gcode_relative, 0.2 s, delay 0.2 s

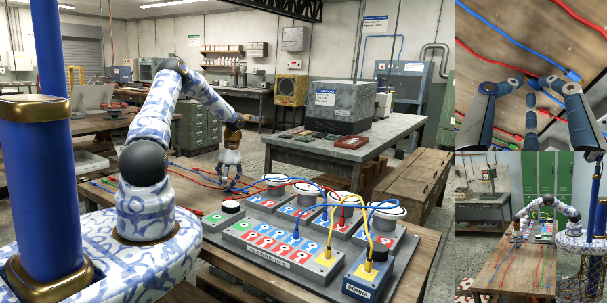R 561 165 902, 0 12 -99, -4 -99 -12, 28, tips 0 -22 147, 19 11 147, -19 11 147. Base. Camera -371 -610 1363, 74 62 -26, 64 -76 3

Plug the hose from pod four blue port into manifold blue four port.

G91 G1 X-4.4 Y-2.3 Z1.1 A1.0 B0.1 C0.2 S47.3
M100 (thumb) 0.0 -7.4 0.0
M100 (index) 7.0 3.4 0.0
M100 (middle) -6.8 3.5 0.0
